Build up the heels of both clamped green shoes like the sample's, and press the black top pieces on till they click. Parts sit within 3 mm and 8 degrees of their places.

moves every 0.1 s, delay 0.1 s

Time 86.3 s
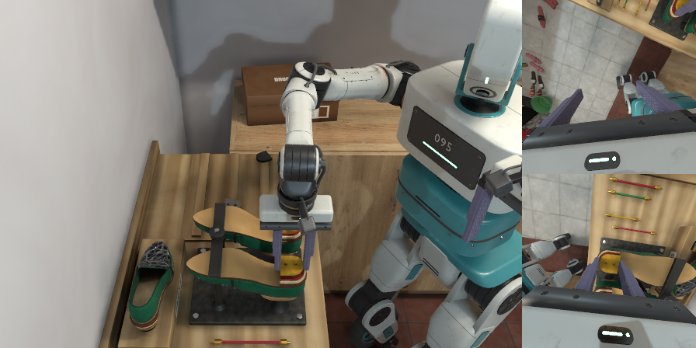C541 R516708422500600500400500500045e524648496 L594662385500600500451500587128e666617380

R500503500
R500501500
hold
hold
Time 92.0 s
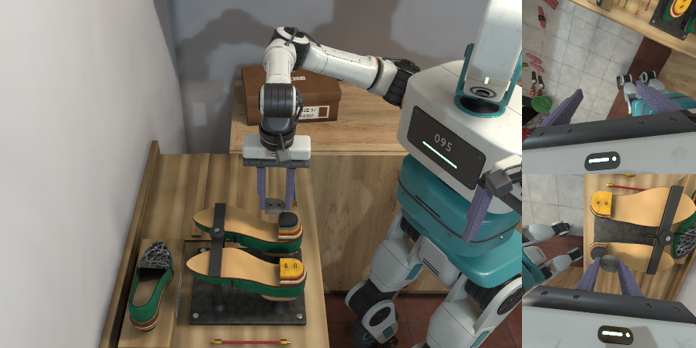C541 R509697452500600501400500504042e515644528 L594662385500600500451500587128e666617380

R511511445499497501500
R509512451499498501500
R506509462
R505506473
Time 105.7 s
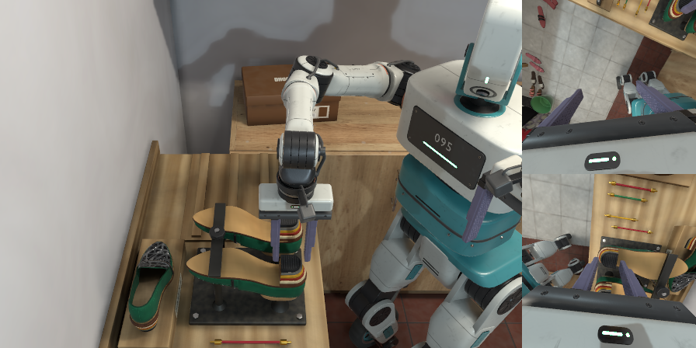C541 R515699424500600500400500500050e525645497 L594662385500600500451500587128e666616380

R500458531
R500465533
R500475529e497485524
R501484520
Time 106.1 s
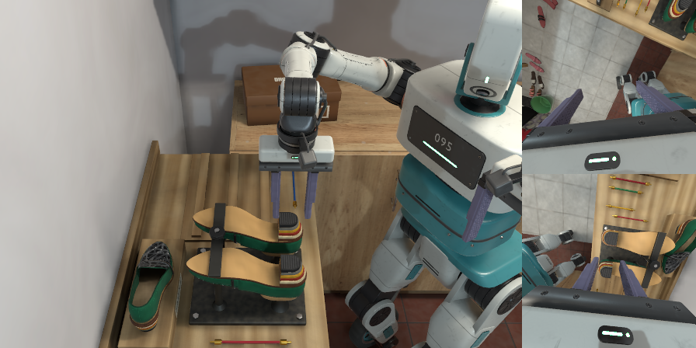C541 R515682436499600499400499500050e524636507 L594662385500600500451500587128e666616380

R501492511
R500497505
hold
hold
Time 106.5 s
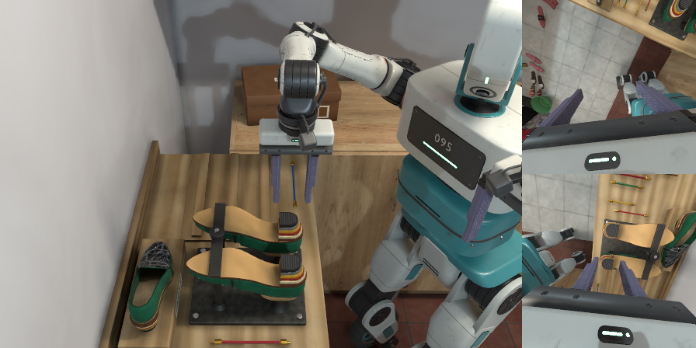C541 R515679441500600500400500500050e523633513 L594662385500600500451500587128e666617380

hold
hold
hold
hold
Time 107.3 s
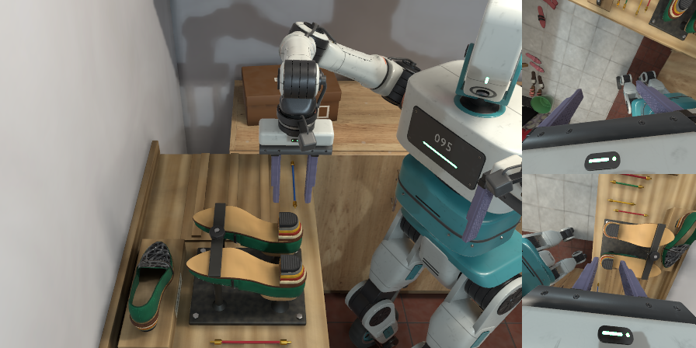C541 R515679441500600500400500500050e523633513 L594662385500600500451500587128e666617380

done
